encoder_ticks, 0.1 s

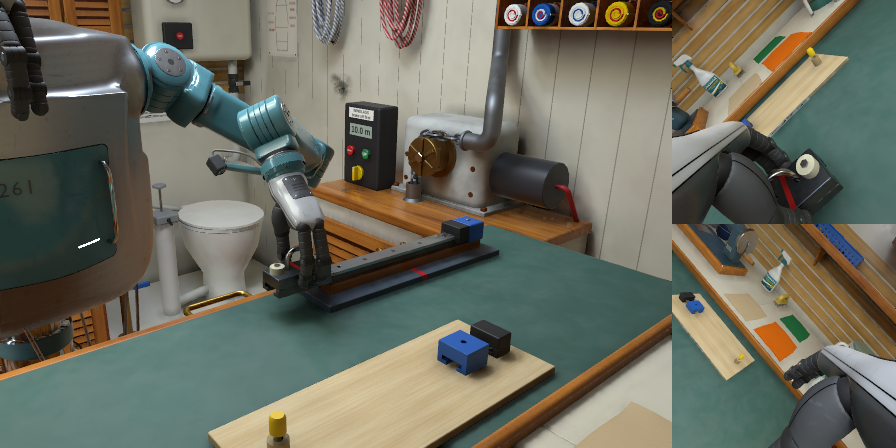R joints 135 40 -78 124 94 -100 84, 409 -129 326, 0 0 -100, 100 0 0, 96, tips 15 -12 123, 21 106 124, 4 106 125. L joints 46 49 -38 134 41 -90 46, 462 200 58, 0 -1 -100, -98 21 0, 38, tips 15 -18 124, 24 -71 125, 6 -71 126. Torso joints 239. Camera 1001 -343 391, -62 72 -32, 75 66 1
3584,2505,1165,3458,3120,911,3003,96,15,-12,123,21,106,124,4,106,125,2574,2608,1618,3573,2510,1023,2570,38,15,-18,124,24,-71,125,6,-71,126,239

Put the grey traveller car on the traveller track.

3584,2505,1165,3459,3120,911,3003,96,15,-12,123,21,106,124,4,106,125,2566,2626,1632,3570,2525,1040,2563,23,16,-40,119,23,-60,122,6,-59,122,239
